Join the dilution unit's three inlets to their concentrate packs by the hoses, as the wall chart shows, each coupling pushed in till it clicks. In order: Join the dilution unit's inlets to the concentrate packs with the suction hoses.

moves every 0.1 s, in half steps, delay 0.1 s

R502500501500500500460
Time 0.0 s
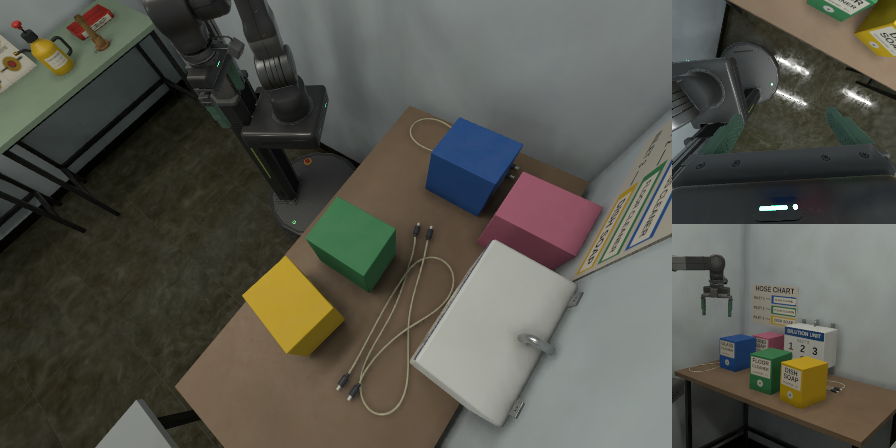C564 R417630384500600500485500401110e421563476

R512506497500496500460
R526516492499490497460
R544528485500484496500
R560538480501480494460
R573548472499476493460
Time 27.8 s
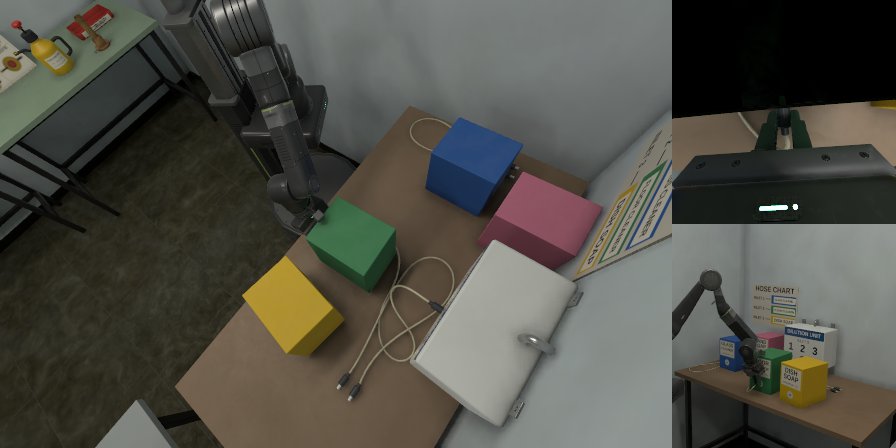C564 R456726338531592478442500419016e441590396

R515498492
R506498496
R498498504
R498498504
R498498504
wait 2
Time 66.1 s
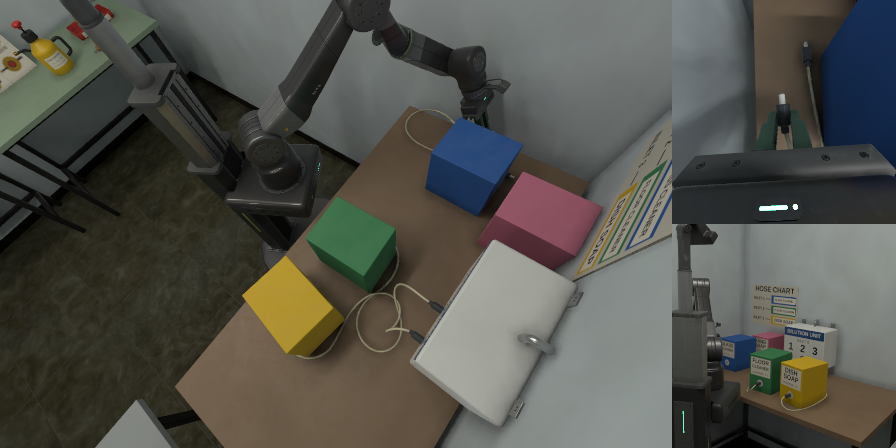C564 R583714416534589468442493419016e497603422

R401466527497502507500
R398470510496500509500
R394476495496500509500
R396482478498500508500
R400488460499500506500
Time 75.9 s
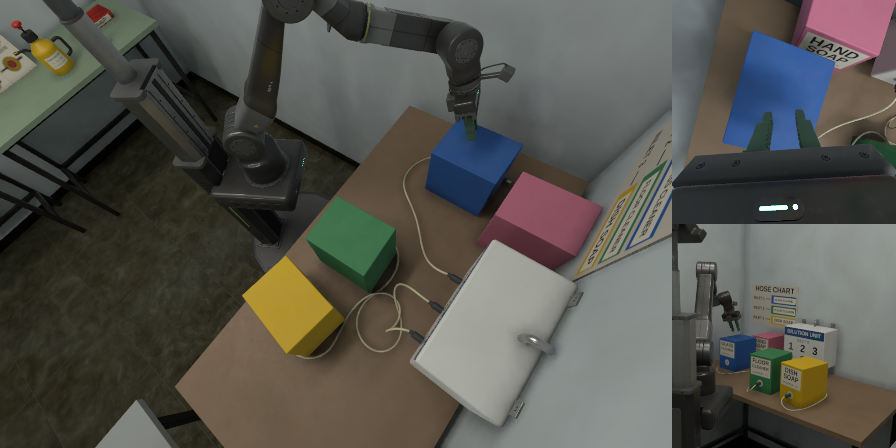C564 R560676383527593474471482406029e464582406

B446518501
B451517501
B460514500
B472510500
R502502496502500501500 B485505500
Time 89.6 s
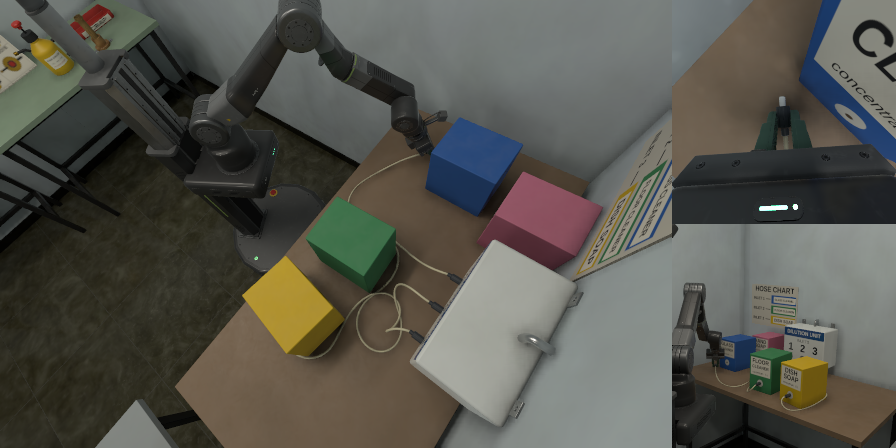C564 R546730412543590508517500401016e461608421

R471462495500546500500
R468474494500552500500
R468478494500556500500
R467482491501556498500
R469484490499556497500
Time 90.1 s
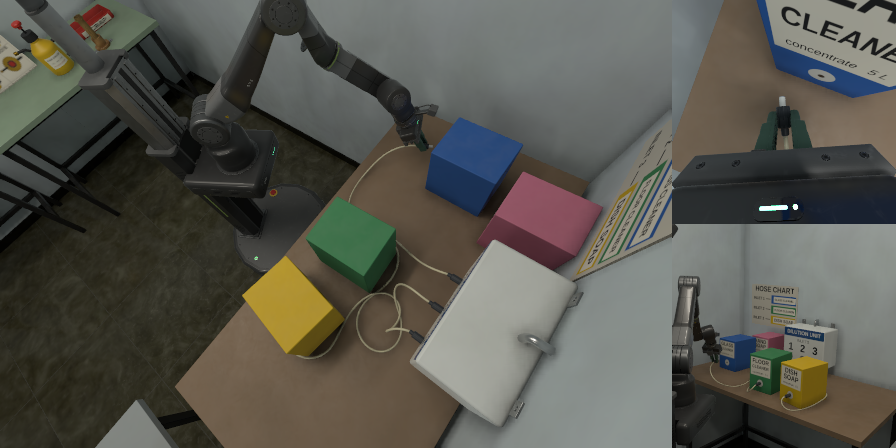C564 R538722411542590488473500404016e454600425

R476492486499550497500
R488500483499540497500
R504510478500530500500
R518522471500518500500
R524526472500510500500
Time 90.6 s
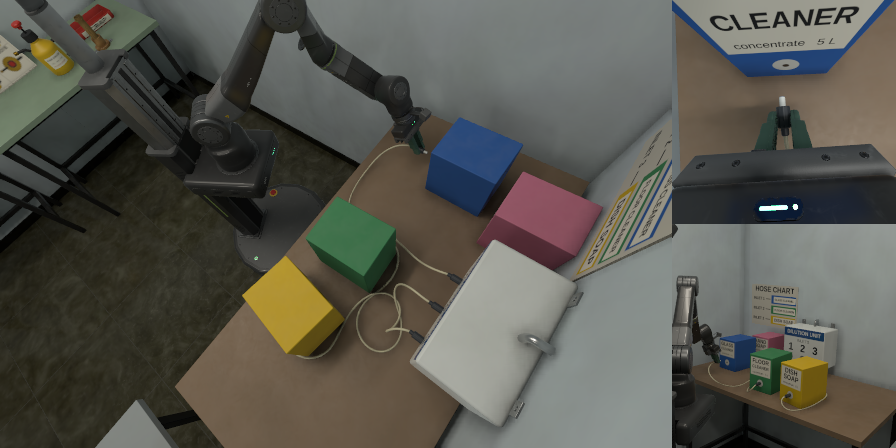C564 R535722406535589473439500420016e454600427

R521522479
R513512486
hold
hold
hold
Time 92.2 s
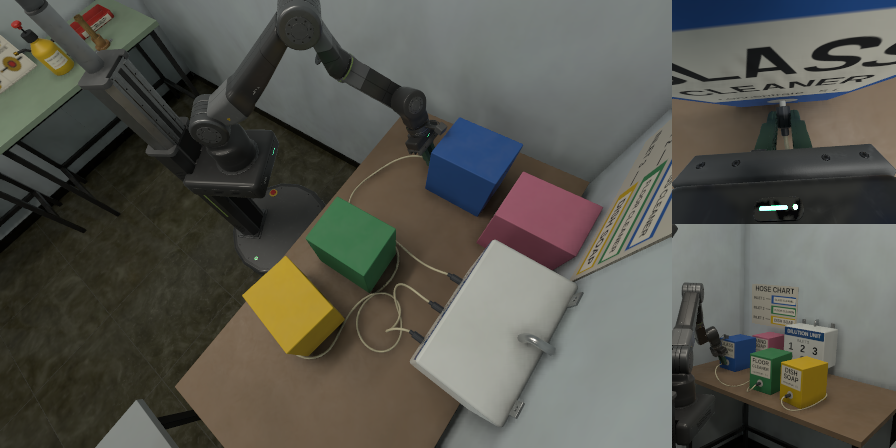C564 R545726397534590472437500422016e461608423

R521498483
hold
R514498489
hold
R513498491
R504498495
R496498503
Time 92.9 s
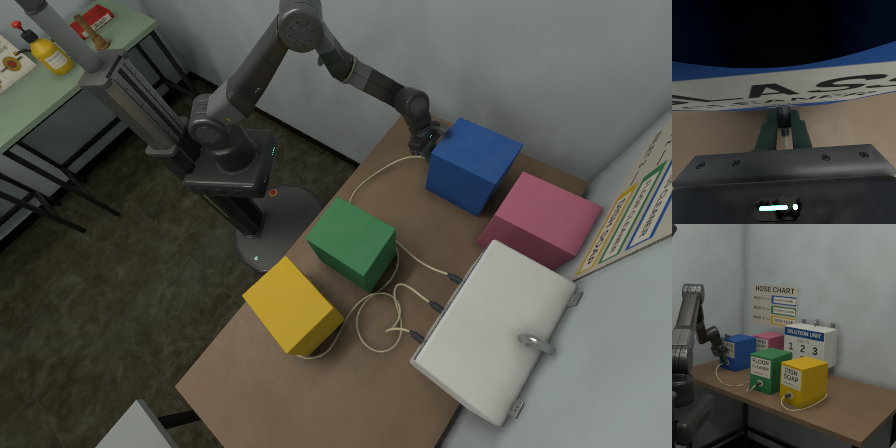C564 R546726396534590472437500422016e462610422

hold
R496498500
hold
hold
R496496500500500500522
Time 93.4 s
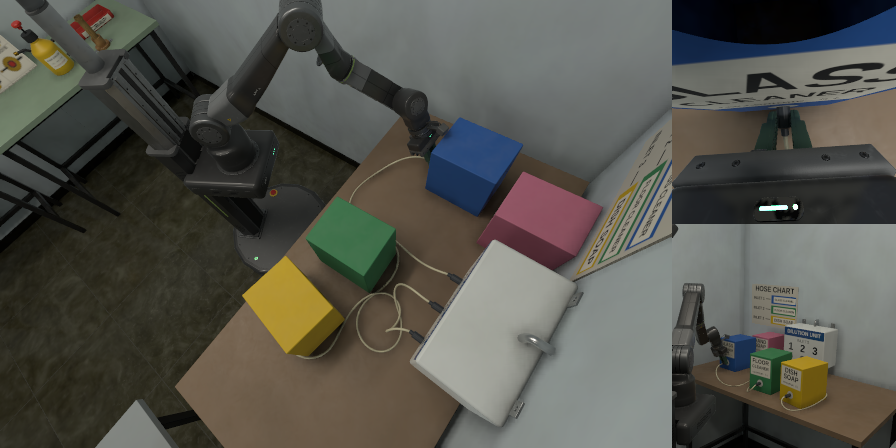C564 R546726396535589472437500422016e462609422

hold
hold
hold
hold
R500500500
R496490503
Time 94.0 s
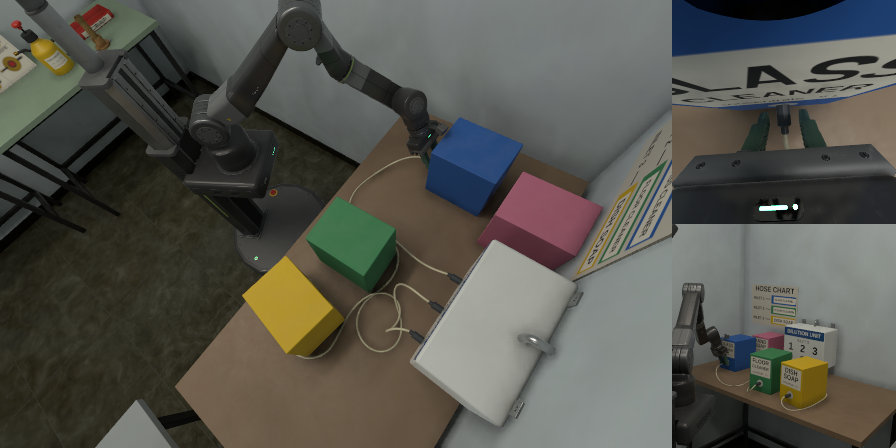C564 R546726397535589472437500422038e461608422

R489474508
R481454513
R477438516
R477424516
R481414513
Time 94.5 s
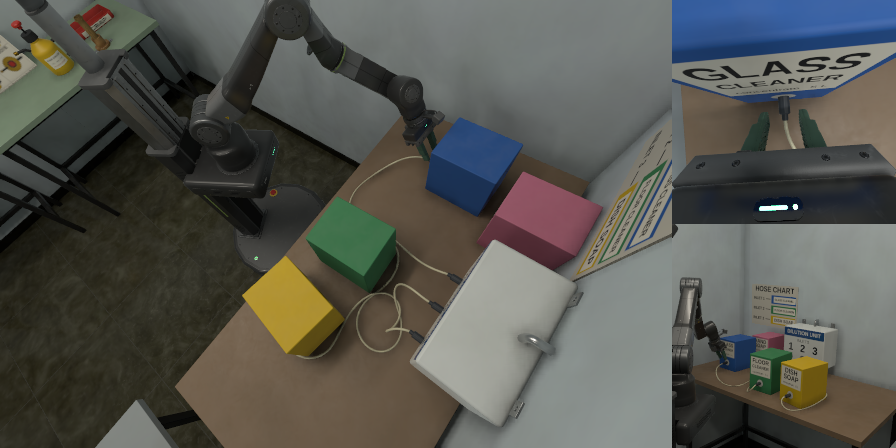C564 R542715400535589472437500422038e456602424

R483414512
R486422511
R487434509
R488444507
R490456507
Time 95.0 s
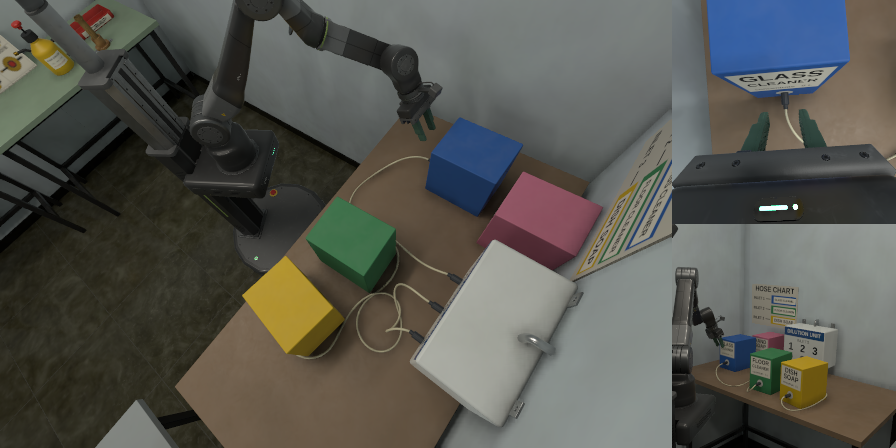C564 R538695403535589472437500422038e444590425

R491468505
R494480504
R496490500
hold
hold
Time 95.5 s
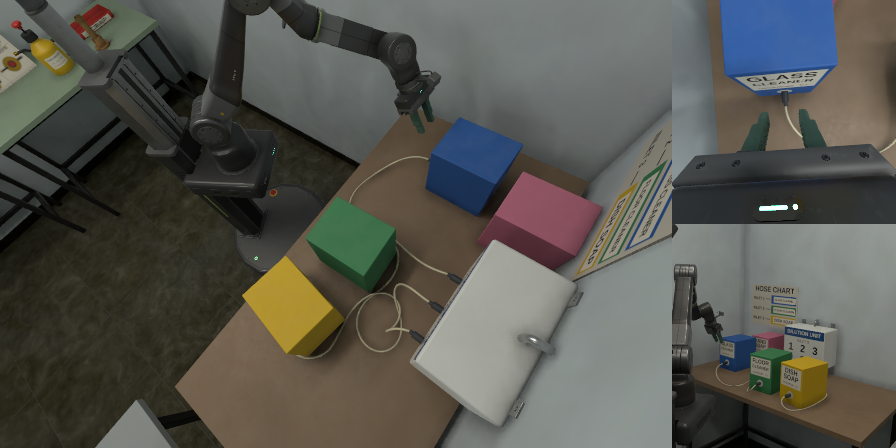C564 R537689404535589472437500422038e440586425

hold
hold
hold
hold
hold
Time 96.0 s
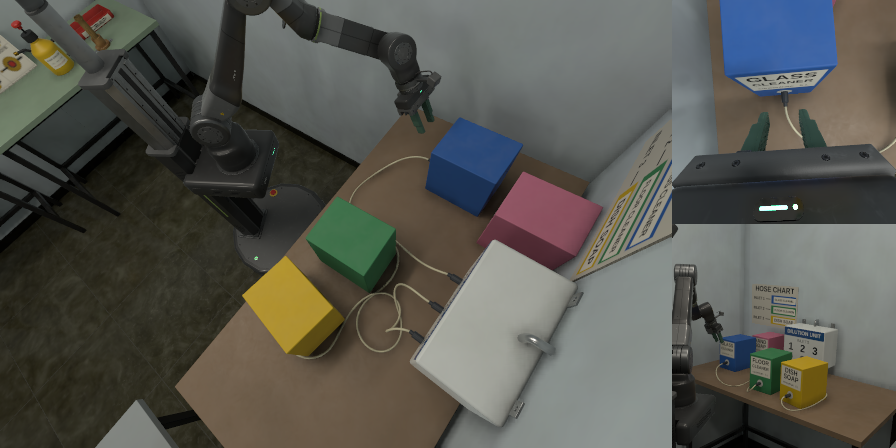C564 R537689404535589472437500422038e440586425

hold
hold
hold
hold
hold
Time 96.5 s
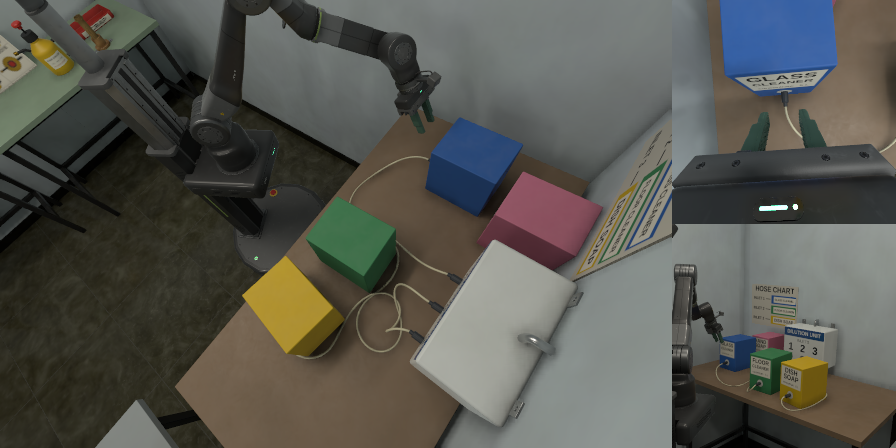C564 R537689404535589472437500422038e440586425

done
